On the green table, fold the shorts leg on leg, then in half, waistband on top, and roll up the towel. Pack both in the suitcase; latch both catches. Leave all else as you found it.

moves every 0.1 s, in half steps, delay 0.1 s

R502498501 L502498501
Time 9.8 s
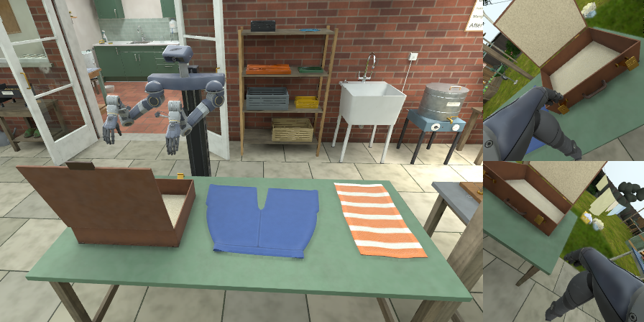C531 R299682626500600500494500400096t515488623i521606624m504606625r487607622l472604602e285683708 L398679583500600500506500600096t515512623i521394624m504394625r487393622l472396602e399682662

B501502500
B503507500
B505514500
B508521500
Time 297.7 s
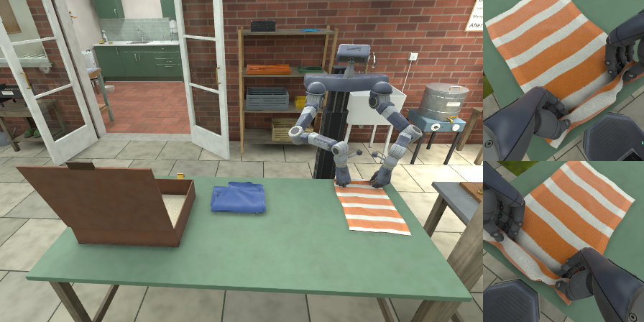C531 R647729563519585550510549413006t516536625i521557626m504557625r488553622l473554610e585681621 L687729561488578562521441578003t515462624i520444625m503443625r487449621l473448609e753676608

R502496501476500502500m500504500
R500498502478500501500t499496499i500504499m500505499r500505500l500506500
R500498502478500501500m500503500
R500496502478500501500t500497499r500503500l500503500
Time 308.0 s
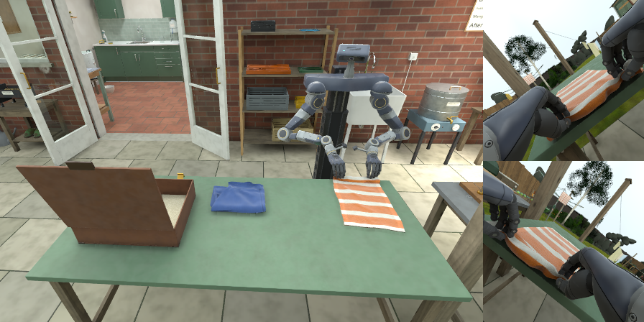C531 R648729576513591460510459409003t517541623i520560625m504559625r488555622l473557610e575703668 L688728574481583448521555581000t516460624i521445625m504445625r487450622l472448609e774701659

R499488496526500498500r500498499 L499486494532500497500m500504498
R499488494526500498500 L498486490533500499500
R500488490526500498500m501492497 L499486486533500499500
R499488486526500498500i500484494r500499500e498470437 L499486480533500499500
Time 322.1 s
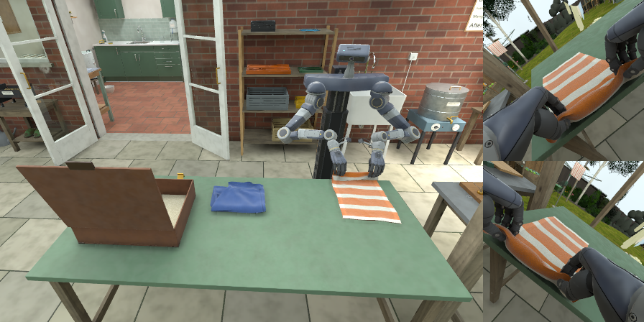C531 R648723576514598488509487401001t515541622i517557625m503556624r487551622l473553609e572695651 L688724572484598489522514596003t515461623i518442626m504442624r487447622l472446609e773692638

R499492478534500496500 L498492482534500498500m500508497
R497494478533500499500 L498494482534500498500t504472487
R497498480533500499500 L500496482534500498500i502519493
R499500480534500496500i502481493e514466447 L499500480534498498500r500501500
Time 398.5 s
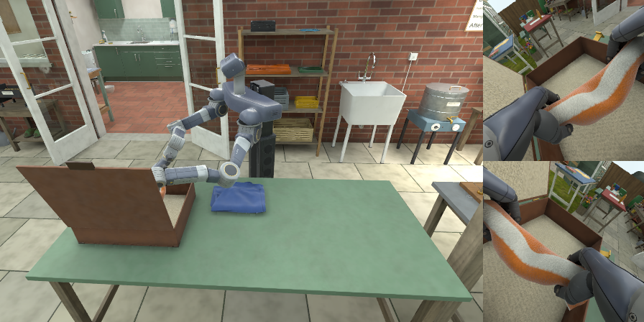C531 R394699523507598484401506491022t515528625i521566626m504564625r487560622l472561609e402661610 L391699479509598516598495479021t516472625i521436625m504436625r487441622l472439610e483663489

R500532500500500498500 L500530500498502499500
R500532502500502498500 L500532502
R502534501 L499534502500500498500e491506506
R500534502 L500534502e489506505
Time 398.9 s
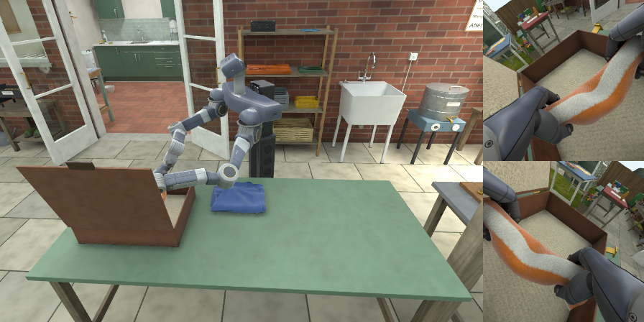C531 R394707522508598484401507491022t515528625i521566626m504564625r487560622l472561609e403664610 L391707479510598515597493478021t516472625i521436625m504436625r487441622l472439610e481666491

R500534502500500498500 L500530502500502498500e492508508
R507532503 L507532503e495510505
R513532503498500499500 L511532504500500498500
R519532502498500499500 L519532502
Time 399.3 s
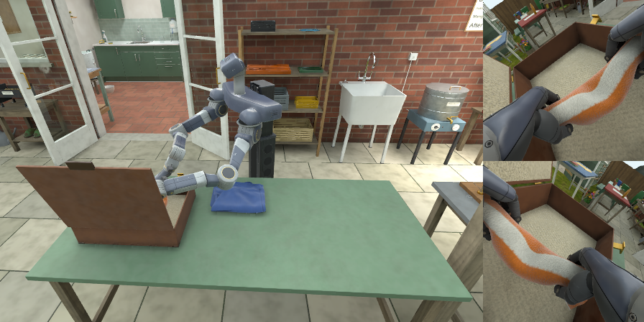C531 R394715522509598484401508492022t515528625i521566626m504564625r487560622l472561609e404667611 L391715478512598515597492477021t516472625i521436625m504436625r487441622l472439610e481668492

R523532503 L523530501
R525530500500500498500 L525528500500500498500
R525528500 L527528502
R523526503 L525526502
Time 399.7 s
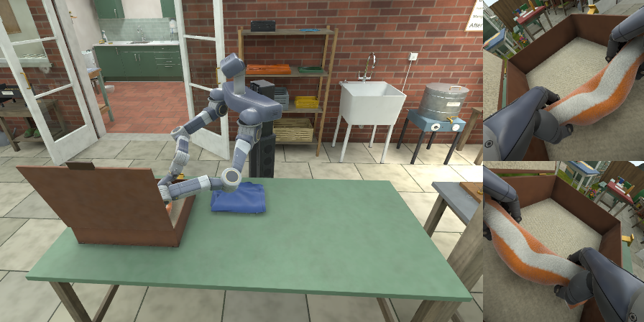C531 R399722522511598483401510491022t515528625i521566626m504564625r487560622l472561609e406672611 L396722478513598515597490477021t516472625i521436625m504436625r487441622l472439610e485672492

R523524503 L523524503
R521520501e506504492 L519520502
R517516502 L517516502
R511512504 L513512501
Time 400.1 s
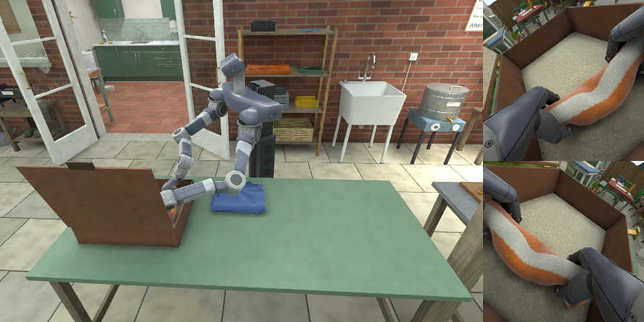C531 R404727521511598483401510491022t515528625i521566626m504564625r487560622l472561609e408674610 L401728478513598515597490477021t516472625i521436625m504436625r487441622l472439610e489676492

R509510502 L509508502
hold
L503500503
hold
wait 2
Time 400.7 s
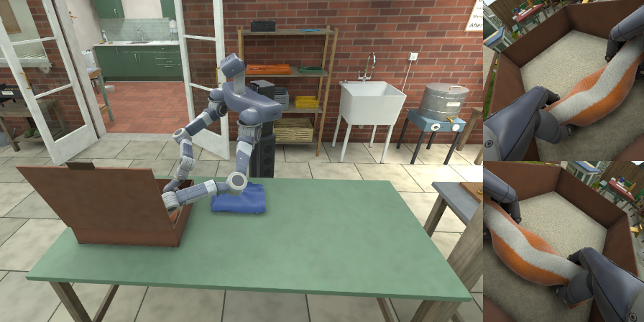C531 R405729521511598483401510492022t515528625i521566626m504565625r487560622l472561609e409675609 L402729478513598515597490477021t516472625i521436625m504436625r487441622l472439610e491678492

Rt500501500i499500500m500500501r500502500l500503500 Lt500500499i500499500m500499500r500498500l500498500
Rt500496500i500505500m500506501r500509500l500509500 Lt499505500i500494501m500494501r500491500l500492500
R503498503500500502500t500497499i500502499m500504500 L502496501500500502500t499503500i500496500m500495500l500490500
Rt500490500i500510500m500510500r500513500l500514500 Lt500510500i500489500m500489500r501487499l501489500
Rt500497500i500502500m500502500r500504500l500505500 Lt500504500i500496500m500497500r500494499l500494500
R500498502t500491500i500509500m500509500r500510499l500510500 Lt500509500i500490500m500491500r500490500l500489500
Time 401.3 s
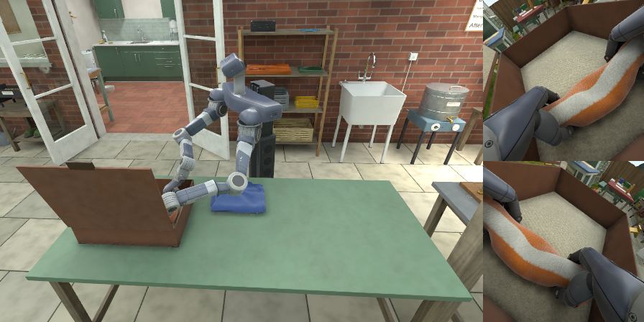C531 R405729521510598483401509492031t515524624i521570625m504570625r487570622l472571609e409675609 L402729478512598515597491477032t515477625i521430626m504430625r487431622l472430610e491678493

Rt500498500i500501500m500502500r500503499l500502500 Lt500502500i500498500m500498500r500496500l500495500
R500496502t500492500i500508500m500509500r500509500l500509500 L501496504t500507500i500493500m500492500r500491500l500491499
R500496502500500502500t500498500i500502500m500502500r500502500l500502500 L501496504499500502500t500502500i500499500m500498500r500497500l500497499
Rt500492500i500508500m500508500r500508500l501505500 Lt500507500i500493500m500492500r500492500l500493500
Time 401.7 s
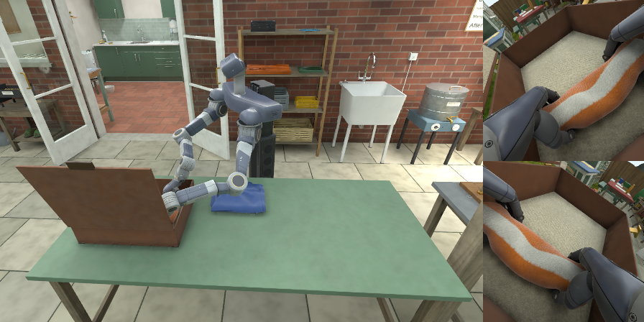C531 R405729521510598484401509492045t515517625i521577625m504577626r487577621l472579610e409675609 L402729478512598515597491477046t515484624i521422626m504423625r487423622l473421610e491678492

Rt500498500i500502500m500502500r500502500l500502500 Lt500503500i500498500m500497500r500498500l500497500
Rt500492500i500507500m500508500r500508500l501505500 Lt500508500i500493500m500492500r500493500l501495500
Rt500497500i500502500m500503500r500502500l500504500 Lt500503500i500497500m500497500r500498500l500498500
Rt500492500i500508500m500508500r500508500l500508498 L501496504500500502500t500508500i500492500m500492500r500492500l500493499
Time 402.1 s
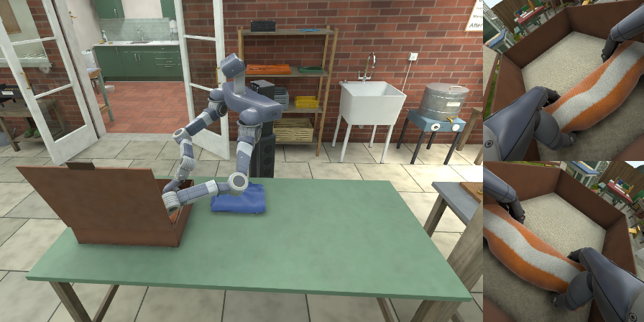C531 R405729521509598484401508492057t515511625i521583626m504583626r487583622l472585610e409675609 L402729478511598514597492477057t515489625i521417626m504417625r487417622l473415609e492678493

R503498503500500502500t500496500i500504500m500503500r500504500l500503499 Lt500503500i500496500m500497500r500496500l500499500
Rt500492500i500508500m500508500r500508500l500507497 Lt500508500i500492500m500492500r500492500l500494498
R500496502t500495500i500504500m500504500r500504500l500503499 Lt500505500i500496500m500496500
Rt500492500i500508500m500508500r500507500l500507497 Lt500508500i500493500m500492500r500492500l499492497
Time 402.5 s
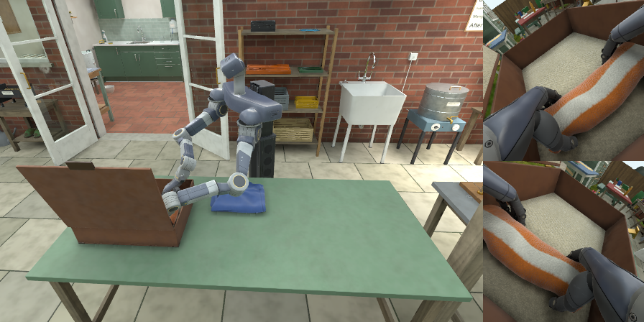C531 R405729521509598484401507492071t515504625i521590626m504590626r487591622l473591608e409675609 L402729478511598515597493477071t515496625i521410626m504410625r487410622l473410609e492679493

Ri500505500 L500498502m500495500r500495500
R501498504499500502500t500494500i500506500m500506500r500506500l500505498 L500498502500500502500t500506500i500494500m500494500r500494500l500495498
Rt500495500i500504500m500505500r500505500 Lt500505500i500495500m500495500r500496500l500496498
R502498501i500503500l500502499 L503496503r500496500
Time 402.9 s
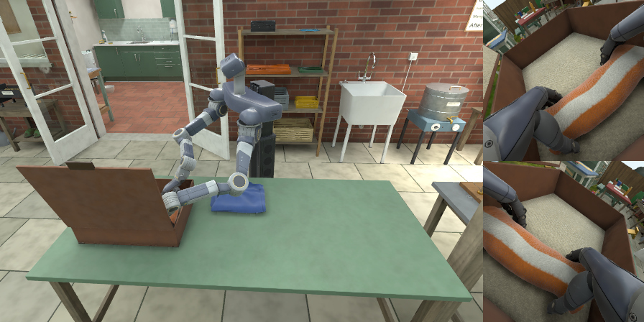C531 R405728521508598484401507492087t515496625i521598626m504598626r487598622l473598605e409675609 L402729478510598515597494477087t515504625i521402626m504402626r487402622l472402606e492679493

R500496502i500502500m500503500r500503500l500502499 L503494503m500497500
R500490502t500499500 L500490502
R500484502t500499500 L500484502t500501500i500499500r500499500l500499499
R500476502 L500476502
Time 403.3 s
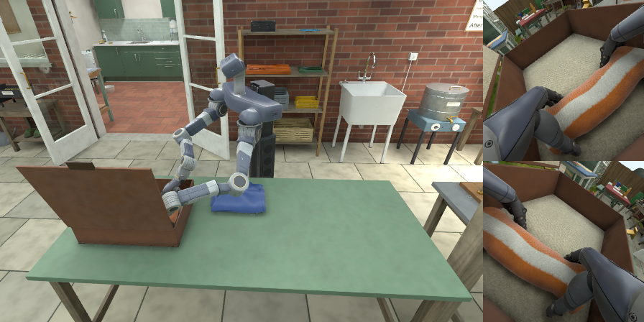C531 R405728521507598484401506492095t515492624i521602625m504602626r487602622l473600604e409674609 L402728478510598515597494477095t515508624i521398626m504398626r487398622l472399604e493679492

R499470502 L500470502e498482492
R499466504 L499464502
R499462504 L499462504
R499460502500500502500 L499458504500500502500
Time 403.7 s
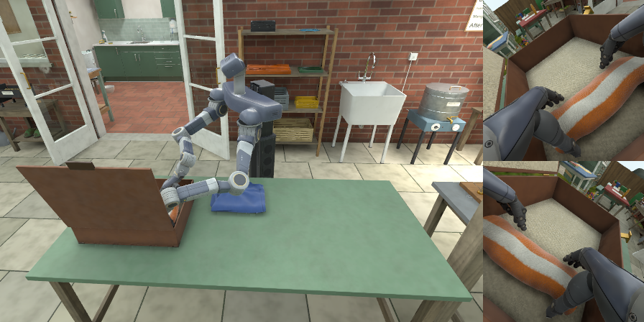C531 R405723521507598484401506492095t515492624i521602625m504602626r487602622l472602604e408672609 L402723478510598515597494477095t515509624i521399626m504398626r487397622l473401605e493676491

R499454502501500504500 L499454502501500504500
R499450502501500504500e494470491 L499450502499500504500
R499450502501500504500 L499450502499500504500
R499468502 L499468502
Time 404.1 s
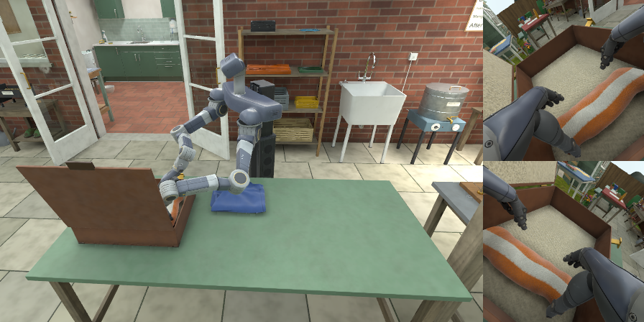C531 R404712521505599484400504492095t515492624i521602626m504602626r487602622l472602604e406667607 L401712478508599515597496477095t515509624i521399626m504398626r487397622l473401605e493672489

hold
hold
hold
R499480504499500502500t500501500i500499500m500499499r500499500l500499500 L501480506t500499501i499500500m500501500r500501500l499498499
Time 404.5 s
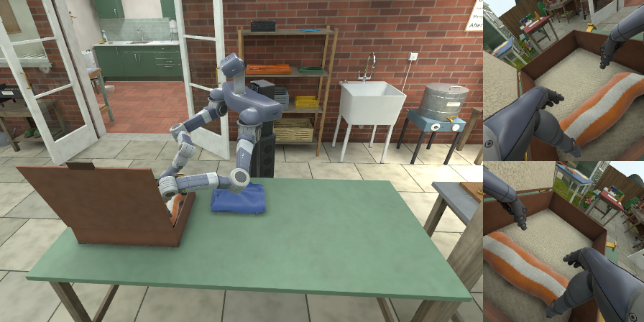C531 R404708521504599484400503492095t515492624i521602626m504602626r487602622l472602604e406665607 L401708478506599515597497477095t515509624i521399626m504398626r487397622l473401605e493671489

R497462507t500505501m500500499r500498500l500498501 L501462506500500502500t501495501r500502500
R496458509500498502500t500502500m500498500 L500456508501498504500t500498500m500502500e500482492
R494464510500498502500t500505501i500498500r500497500l500499501 L498462511t500495501m500501500r500503500l500499500
R492468510499496504500t500511502i500494502m500496501 L498468511499496502500t500487502i500505501m500504500
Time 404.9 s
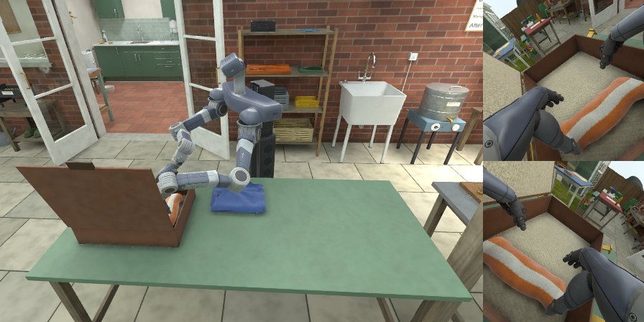C531 R403702522503599484400502491091t515495625i521601626m504601625r487601622l472600605e405663607 L401702479505599515597499478091t515505625i521399626m504399626r487399622l472402605e493669488

R491474514499496504500t500501500i500498500m501500500r500497500l500498501 L497474513499496504500t500498500i501502500m500504500r500503500l500501500
R487480524501494504500t500505501i500497501m500498500e484488518 L495478522501494506500i501502499
R481482531501490506500t500495498i500501498m500498499r500498500l500498501e477492532 L493482532501490506500t500503498i500501499m500504500r500504500
R473484543499488506500t500499499i500504498m500496500r500497500l500498501e470498548 L492484543499488506500i500503499l500502501
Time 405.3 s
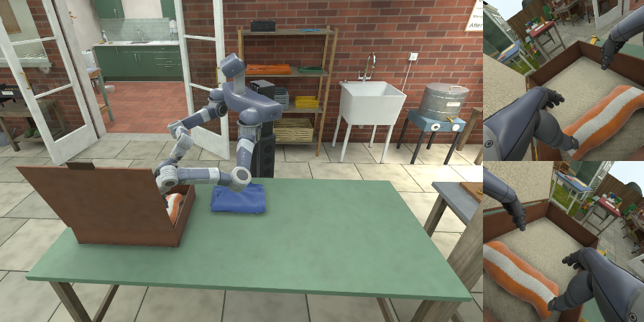C531 R401696525501599484401499488083t515500626i521595627m504599626r487598622l472598606e402660610 L399696482501599516598502481083t515500625i521402626m504403626r487402622l472403606e495668487

R466486555500486508500i500500498m500495500r500496500l500498501e465502563 L488486556500486508500t500496501i500502501m500502500r500505500l500503502
R459488563500482508500t500502499i500498499m500495500r500496500l500497501e466504574 L486488565500482508500t500485501i500508501m500505500r500503500
R458490565498480509500t500503500i500496500m500495500r500496500l500496502e468504583 L487490569498480509500t500498500i500502500m500499500r500504500l500504502
R458494565498482509500t500504500i500495500 L488492571498482509500t500494500i500504500m500501500
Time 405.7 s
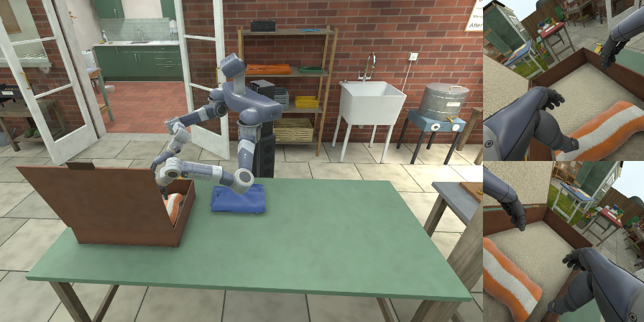C531 R393693536496599484403493476080t515499625i521595625m504594625r487594622l472596607e395661624 L396693493494599515599507493076t515497625i521406626m504406626r487407622l472405607e498671488

R460496565500482508500t500505501r500496500l500497501 L487494569500482508500t500505499i500498499m500503500r500503500
R463498560499484506500t500515501i500492501m500496500l500498501 L489498566500484508500t500501500i500503500l500502501
R464498558497484507500t500503500i500496500r500497500l500497501e493508584 L490498564500484508500t500500499m500505499r500503500l500503501e489508507
R464498558497484507500t500500499e497504585 L490498564497484507500i500504500m500503500e483504506
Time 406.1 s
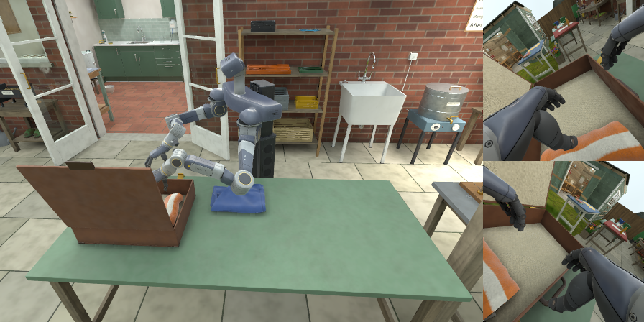C531 R383692550493598482408487463069t515506625i521590626m504590625r487590622l473591608e390663643 L393692507486598513599514506071t515495625i521409626m504410626r487410622l472408608e498675489

R464500558497484507500t500499500i500499500m500498500r500497500l500497501e505508583 L488498564497484507500t500499500i500500499m500501500r500503500l500503501e475508508
R466500557497484507500t501512499i500494500m500495499e511510582 L489500566499484506500t501488500i500506500m500504500e470510511
R466498557497484507500t500500499i500499500m500499500r500497500l500498500e515508583 L491500568497482507500t500497500i500504500r500503500l500502500
R466498557497484507500t500505500i500496500m500498500 L491498568497482507500t500494500m500502500
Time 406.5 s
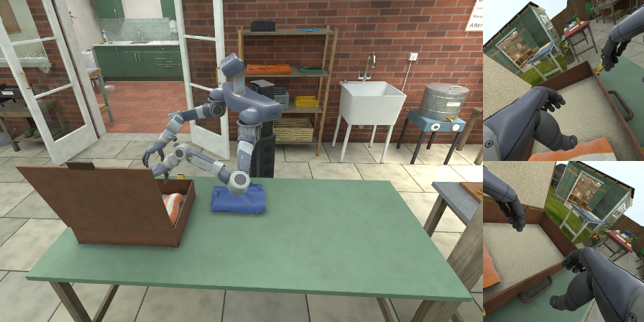C531 R375692562490597479414481452061t515510625i521586626m504586625r487587622l472589609e391664662 L390692521479597509596519518065t515492625i521412625m504412625r487413622l472411609e493676491

R470500554499484504500t499495500i500501500 L490500564499484504500t499504500m500501500
R481500533499490502500 L495500538499490502500t500503500
R494498512 L501498512
hold
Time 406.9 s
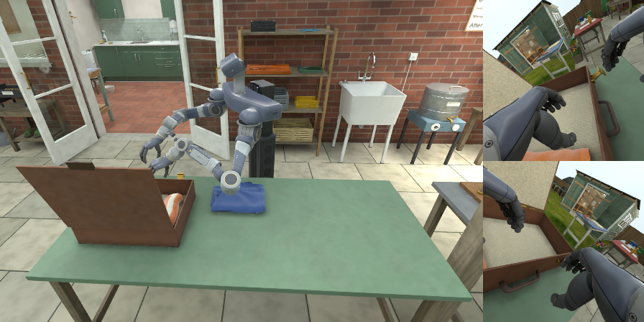C531 R368692573489597477421477444058t515511625i521584626m504584625r487585622l473587609e396666677 L388692534475597505593523529059t515490625i521416626m504415625r487415622l473413609e485678495

R503498497t500499500
hold
hold
hold
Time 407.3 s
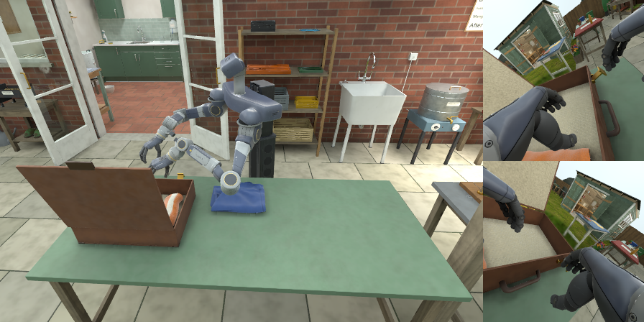C531 R369692572489597477421477444060t515510625i521584626m504584625r487585622l473587609e396666677 L388692533475597505593523529060t515491625i521416626m504415625r487415622l473413609e485678495

R502500500 L502500500
hold
L502500500
hold
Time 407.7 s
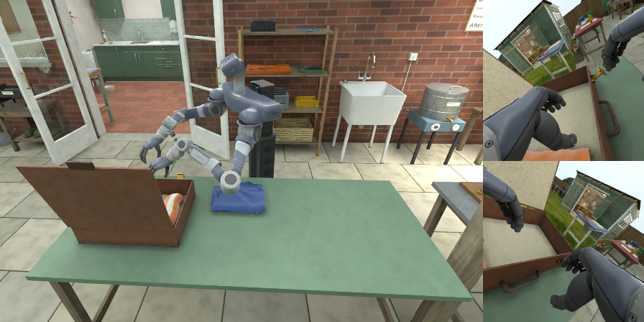C531 R368692572489597477421477444060t515510625i521584626m504584625r487585622l473587609e396666677 L388692533475597505593523529060t515491625i521416626m504415625r487415622l473413609e485678495

hold
B499499502
B495497509
B490494518
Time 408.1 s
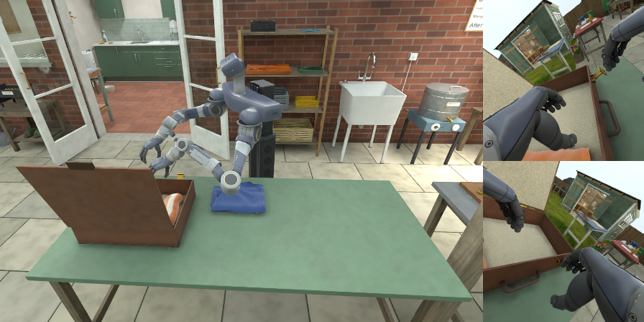C531 R369693572489597477421477443060t515510625i521584626m504584625r487585622l473587609e396666677 L388692533475597505593523529060t515491625i521416626m504415625r487415622l473413609e485678495

B484490527
B479487536
B474484545
B471481552
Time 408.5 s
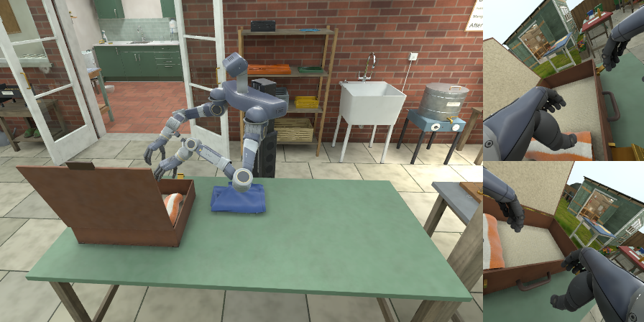C531 R378692567491597476427477436060t515510625i521584626m504584625r487585622l473587609e395666675 L401692530474597502590523538060t515491625i521416626m504415625r487415622l473413609e499678500

B467478559
B464475565
B462473570
B460472573
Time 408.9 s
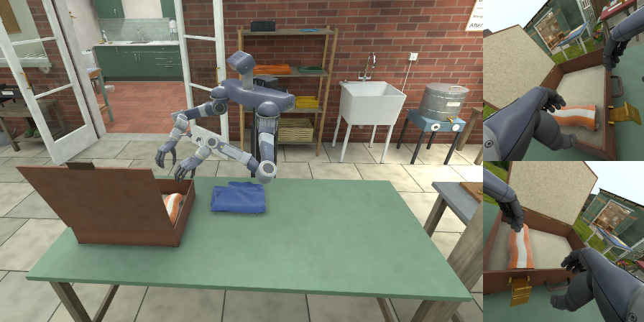C531 R398692560496597475440477423060t515510625i521584626m504584625r487585622l473587609e394666669 L428692528474597497581523554060t515491625i521416626m504415625r487415622l473413609e527678517

B458471576
B457470578
B457470579
B458470578
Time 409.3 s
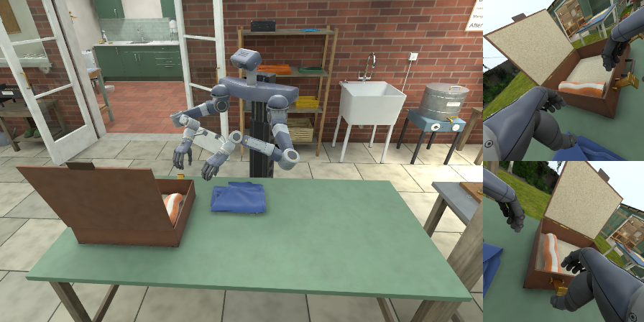C531 R423692557502597474460477411060t515510625i521584626m504584625r487585622l473587609e394666662 L460692533476597491566523572060t515491625i521416626m504415625r487415622l473413609e559678545

B458471576
B460472573
B462474569
B464476564
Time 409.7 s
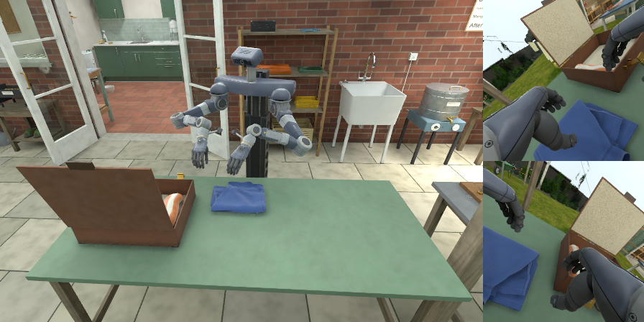C531 R448692560508597475482477404060t515510625i521584626m504584625r487585622l473587609e395666655 L489692546478597486547523585060t515491625i521416626m504415625r487415622l473413609e584678581

B467478558
B472481552
B476484544
B480487535
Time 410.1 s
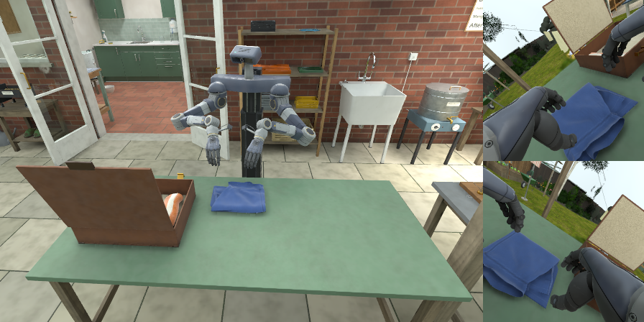C531 R466692567512597477499477403060t515510625i521584626m504584625r487585622l473587609e397666650 L509692559481597482531523592060t515491625i521416626m504415625r487415622l473413609e596678612

B485490527
B490494518
B495497508
hold
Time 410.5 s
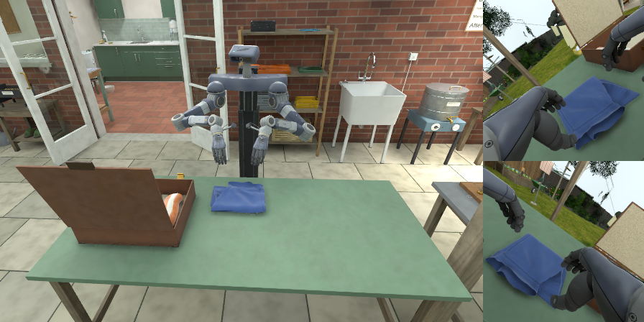C531 R473692570514597478506477403060t515510625i521584626m504584625r487585622l473587609e399666648 L516692566483597481525523594060t515491625i521416626m504415625r487415622l473413609e600678627

hold
hold
hold
R503522497502500500500t500498500i500502500m500502500r500502500l500501500 L505522497502500501500t500502500i500498500m500498500r500498500l500499500
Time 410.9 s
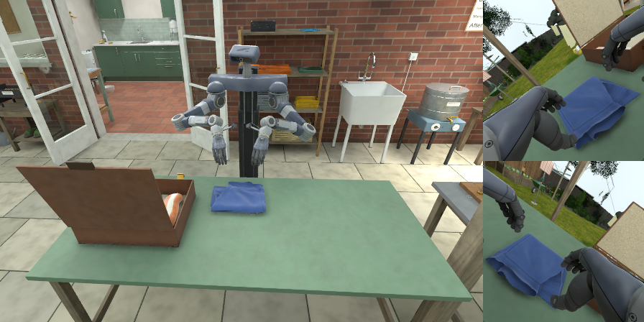C531 R473693569514597478506477403060t515510625i521584626m504584625r487585622l473587609e399666648 L516693565483597481525523594060t515491625i521416626m504415625r487415622l473413609e600678628

R507548488506498499500t500495500i500505500m500505500r500504500 L510548489506498501500t500505500i500495500m500495500r500495500
R510558483508498498500r500505500l501501500 L511560485508498500500l501498500
R510558483507498496500t500496500i500504500m500504500l500502500e515520494 L511558485509500502500t500504500i500496500r500496500l500497499e501518514
R509558486507498496500t500496500i500504500m500504500r500504500l500503499e515518492 L511556487507500503500t500504500i500496500m500497500r500496500l500495498e501516514
